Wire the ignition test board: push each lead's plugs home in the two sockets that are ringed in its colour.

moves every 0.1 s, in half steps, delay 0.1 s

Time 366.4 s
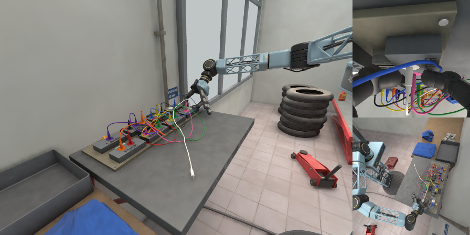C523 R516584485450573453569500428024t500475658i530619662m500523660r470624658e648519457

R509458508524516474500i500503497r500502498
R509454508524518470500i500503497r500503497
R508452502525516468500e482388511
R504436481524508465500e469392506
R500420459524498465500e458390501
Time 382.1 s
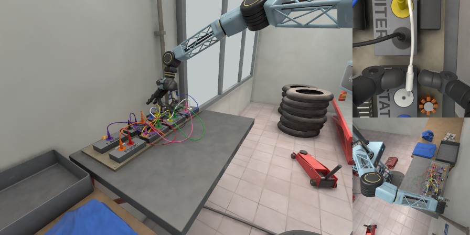C523 R478584486481595476422500563016t500479658i530622659m500519660r470625656e584472450

Rm500495500
Rt500504500m500495500
Rm500495500
Rt500503500m500495500
Rt500504500m500495500
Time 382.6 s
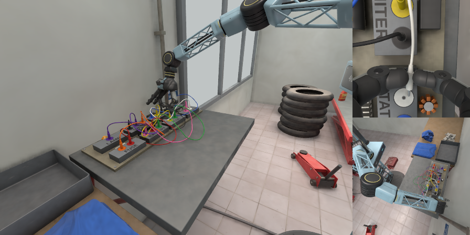C523 R478584486481595476422500563003t500485658i530622660m500511660r470625656e584472450

Rt500500499m500499499
Rt500502498i500501499m500496497r500497503
Rt500503497i500497502m500493495r500493506
Rt500504497i500493505r500493506
Rt500505497i500492506m500492496r500492506
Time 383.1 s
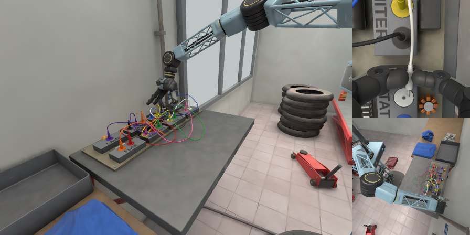C523 R478584486481595476422500563002t500485658i530618663m500510660r470621660e584472450

Ri500495504r500492506
Ri500498501r500492506
Rr500492505
Rr500492505
Ri500502499r500492505
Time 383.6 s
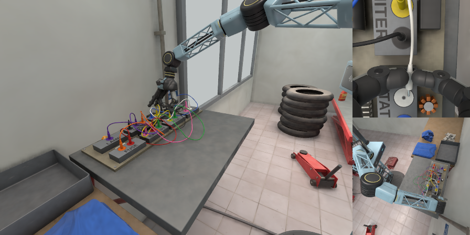C523 R478584486481595476422500563002t500485658i530605672m500510660r470609669e584472450

Rr500492505
Rr500492504
hold
hold
R503500499505500498500r500496502
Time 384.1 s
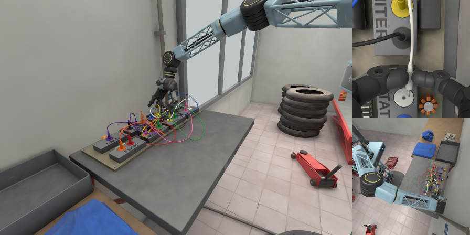C523 R478584486481595476422500563002t500485658i530607671m500510660r470598675e584472450

R503498499509498496500
R503496499511498497500
R501496498511498497500
R504498500512500495500m500493496
R503498499512500495500
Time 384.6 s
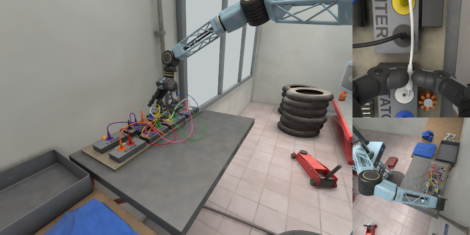C523 R479583486484597484421497562002t500485658i530607671m500510660r470595676e583467449

R500496500511498497500e497482494
R503498499511498497500
R504498500512498495500
R503498499512498495500
R501498498512498495500
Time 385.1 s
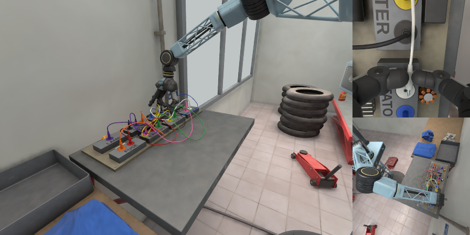C523 R480583486487599494420494560002t500485658i530607671m500510660r470595676e581462446

R504500500511500497500
R503496499511498497500
R503498499511498497500
R501504498509498496500
R502508501508500498500
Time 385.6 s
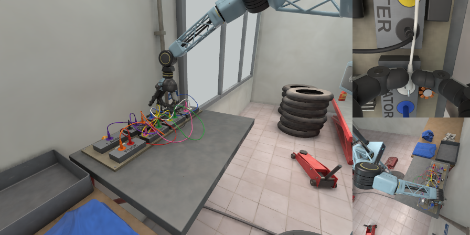C523 R480583486490599503419490559002t500485658i530607671m500510660r470595676e578456443

R502512501505500498500
R501514498
hold
hold
R500504500
